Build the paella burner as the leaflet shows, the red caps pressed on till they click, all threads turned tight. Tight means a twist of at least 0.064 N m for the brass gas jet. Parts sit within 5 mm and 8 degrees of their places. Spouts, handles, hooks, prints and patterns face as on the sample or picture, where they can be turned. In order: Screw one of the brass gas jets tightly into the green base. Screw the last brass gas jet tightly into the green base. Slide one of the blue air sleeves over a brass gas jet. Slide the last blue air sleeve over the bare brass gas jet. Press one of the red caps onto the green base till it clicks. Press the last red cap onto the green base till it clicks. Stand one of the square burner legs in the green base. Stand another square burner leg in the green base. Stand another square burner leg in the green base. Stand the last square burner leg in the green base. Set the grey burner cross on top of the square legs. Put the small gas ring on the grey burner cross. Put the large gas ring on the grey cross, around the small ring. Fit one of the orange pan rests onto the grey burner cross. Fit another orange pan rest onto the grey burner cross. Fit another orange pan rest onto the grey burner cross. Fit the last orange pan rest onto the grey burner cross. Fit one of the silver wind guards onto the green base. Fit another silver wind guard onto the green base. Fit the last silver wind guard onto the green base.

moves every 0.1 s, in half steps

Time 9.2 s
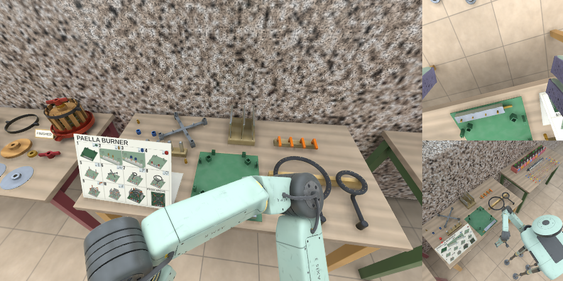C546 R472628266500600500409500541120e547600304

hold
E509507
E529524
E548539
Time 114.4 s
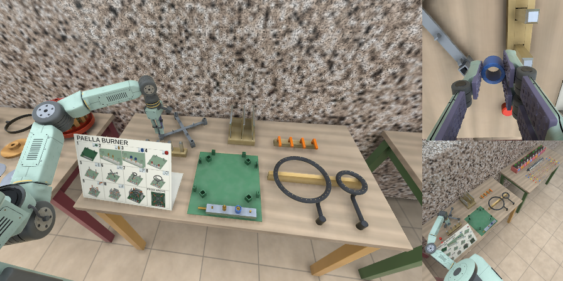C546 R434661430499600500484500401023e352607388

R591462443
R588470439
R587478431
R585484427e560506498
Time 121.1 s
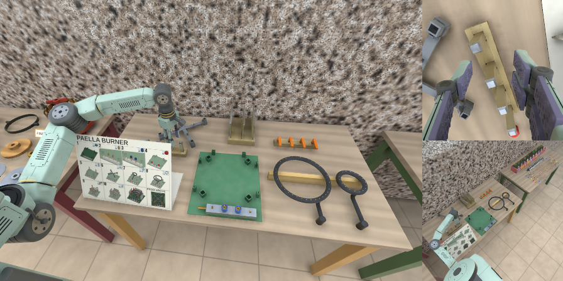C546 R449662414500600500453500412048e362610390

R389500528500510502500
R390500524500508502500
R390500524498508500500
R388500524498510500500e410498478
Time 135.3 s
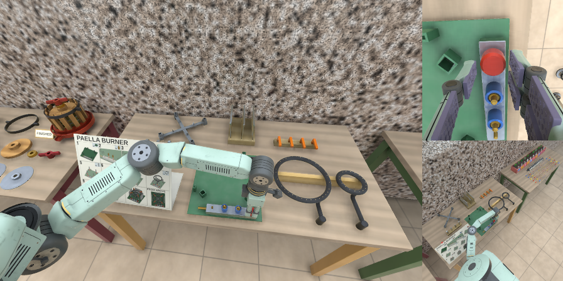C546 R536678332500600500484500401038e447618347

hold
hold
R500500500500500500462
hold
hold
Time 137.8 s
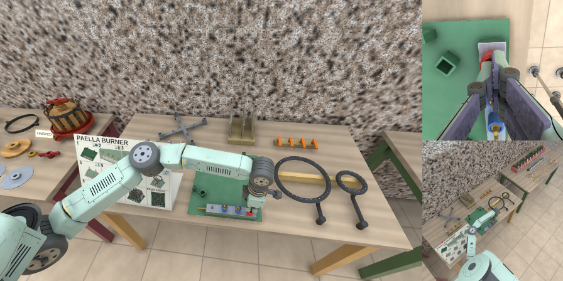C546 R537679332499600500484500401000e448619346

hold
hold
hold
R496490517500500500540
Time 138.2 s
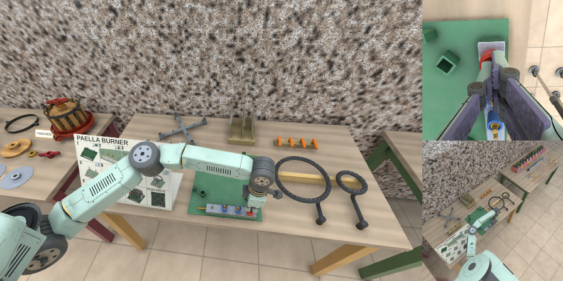C546 R536679332499600500484500401000e448619346

R489480536500500500540
R478464562498500500540
R469456581498500500540
R458452593500500500537
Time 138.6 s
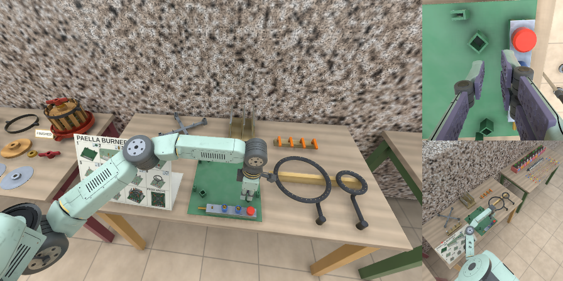C546 R531671346499600499484499401024e443616350

R452456589
R439462587
R431470582500500500500
R424478577
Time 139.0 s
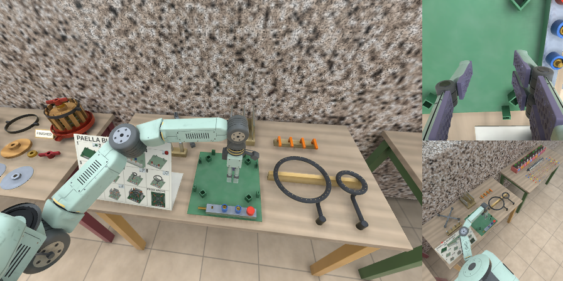C546 R518663364499600500484500401048e431611360

R415482572
R408490565
R403494560
R403500556
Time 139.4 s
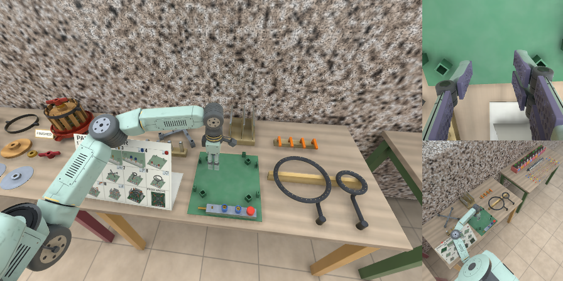C546 R498661378500600500484500401048e412609369

R401500556
R404500554
R401500556
R401500554
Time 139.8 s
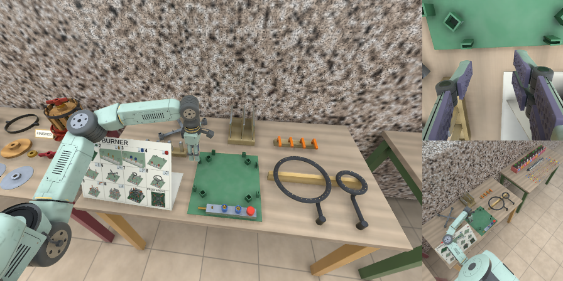C546 R480661388500600500484500401048e391607374

R403500554500500500500
R401502556
R401502556e419496495
R403500554
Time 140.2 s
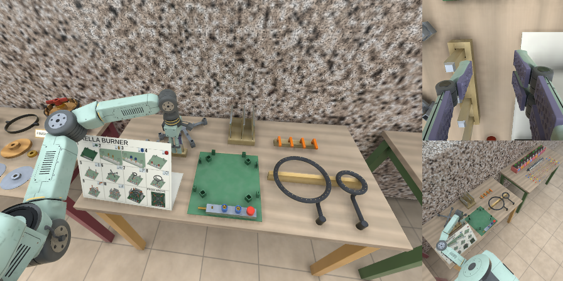C546 R456661401500600500484500401048e372607374

R404500554
R406500551
R412500549
R436500535
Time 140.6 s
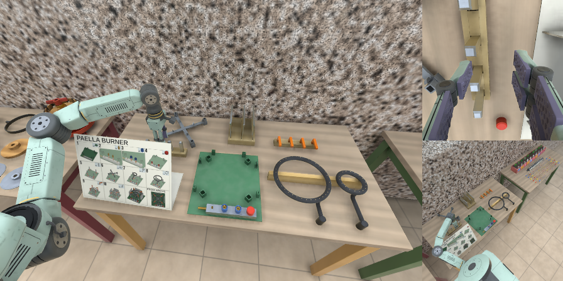C546 R437661412500600500484500401048e358608372

R461500524
R483502510
hold
hold
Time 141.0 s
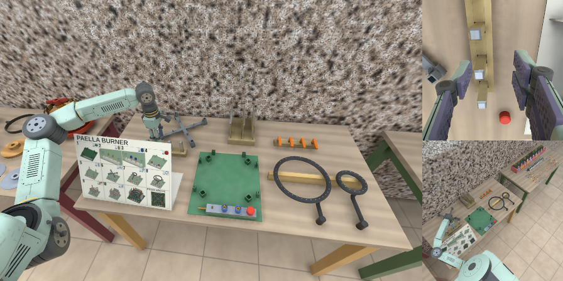C546 R434661414500600500484500401048e355609371

hold
B501502500
B502507500
B503514500
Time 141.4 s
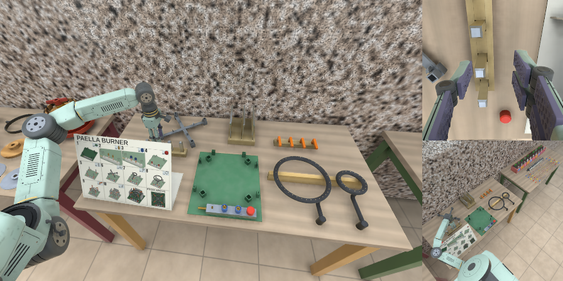C546 R433661414500600500484500401048e354608372

B505521500
R498498500 B507528500
B508533500
B508536500
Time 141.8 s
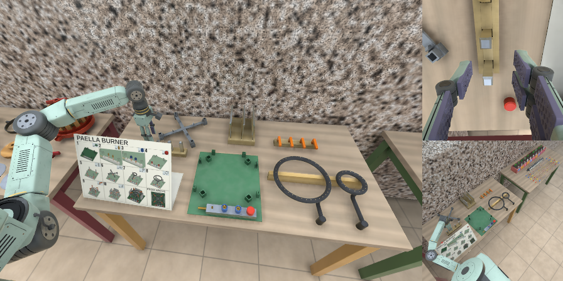C546 R421661419500600500484500401048e343608376

B509539500
B510541500
B510541499
B509538499
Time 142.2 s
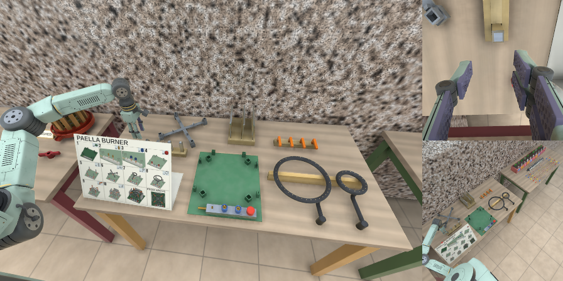C546 R404661425500600500484500401048e327608382

B508534500
B507530500
B506525500
B505519500
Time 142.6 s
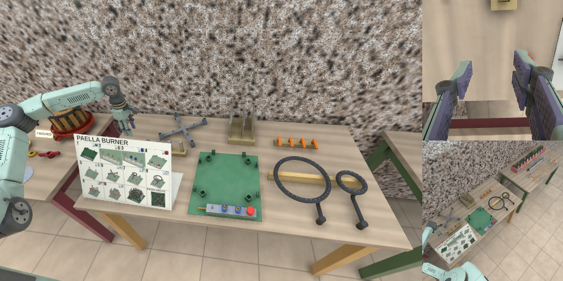C546 R393661430500600500484500401048e314608387

B503511500
hold
hold
hold
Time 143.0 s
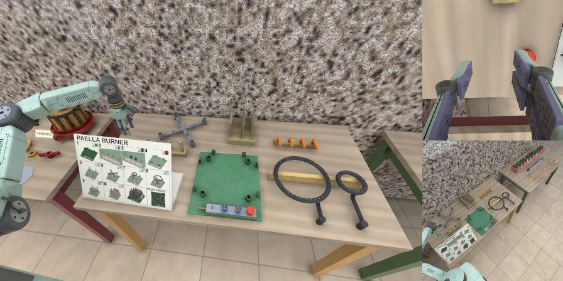C546 R391661431500600500484500401048e312608388

hold
hold
R494512489
R489528477
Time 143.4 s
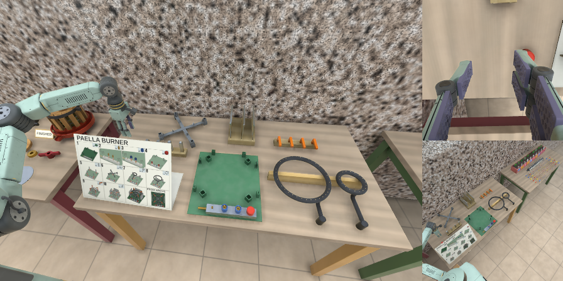C546 R391663429500600500484500401048e311609388

R480552458
R472568445
R469574440
R472568445
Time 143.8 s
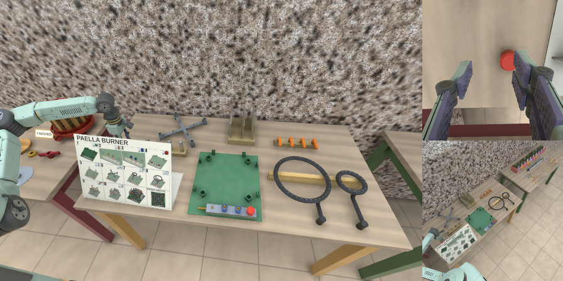C546 R385677418500600500484500401048e302613386

R480552458
R488532473
R494514487
hold
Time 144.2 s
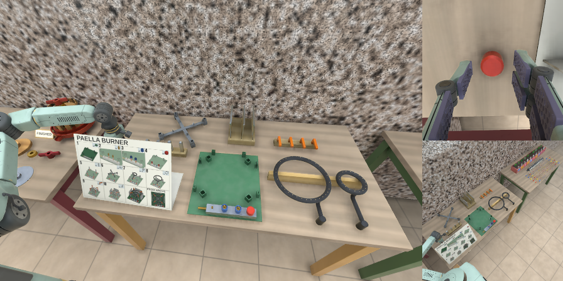C546 R383683413500600500484500401048e297615385

hold
hold
R496506503
R490516503
R490528503
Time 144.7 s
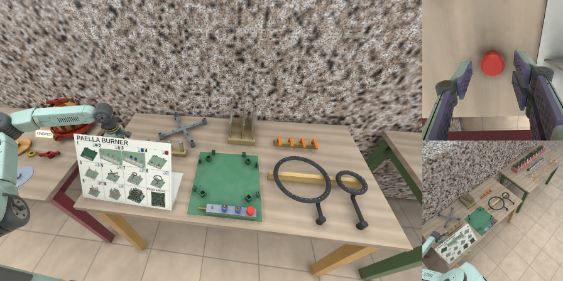C546 R382684413500600500484500401048e296616385

R494534503500500500460
R498528500500500500460
R500518500500500500460
R500510500500500500460
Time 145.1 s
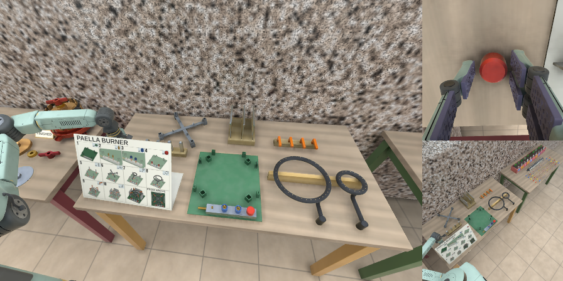C546 R381690414500600500484500401038e296619385

R500504500500500500462
R500500500
hold
hold
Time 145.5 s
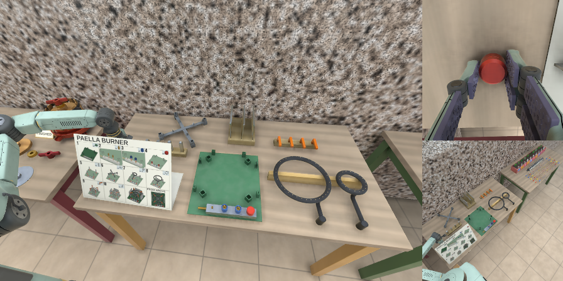C546 R381690414500600500484500401030e296619385

hold
R500486500
R502470502
R511442505
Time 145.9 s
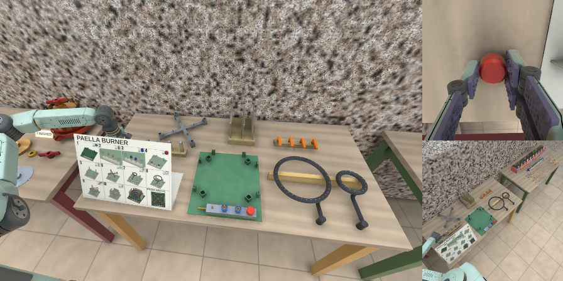C546 R381686414500600500484500401030e296618385

R524422511
R536408515502500500500
R547404518
R549402517502500498500
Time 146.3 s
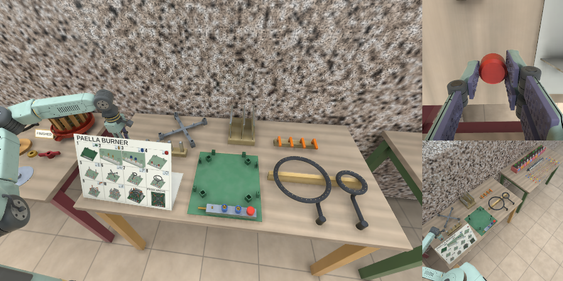C546 R389666417500600501484501401030e303610386

R549402519
R545404520
R547402520502500500500
R545410518
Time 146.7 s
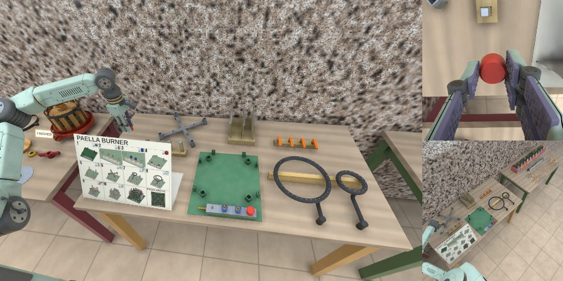C546 R398648421501600501484501401030e315601386

R540420515502500500500
R530440512
R519460507
R507484505502500500500
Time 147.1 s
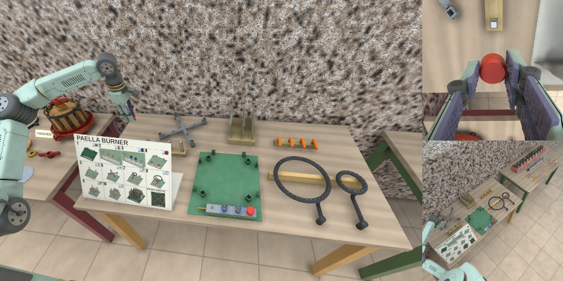C546 R405634423501600502484502401030e324596386

hold
hold
R500500500
hold
B499498500
